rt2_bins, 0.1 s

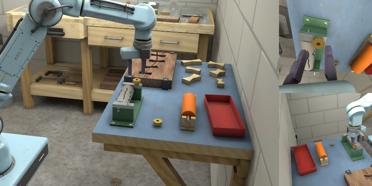R 529 300 123, -1 1 -100, 92 38 0, 38. Camera 683 -867 571, -12 90 -42, 99 15 3

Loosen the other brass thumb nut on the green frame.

0 128 128 127 128 128 128 120
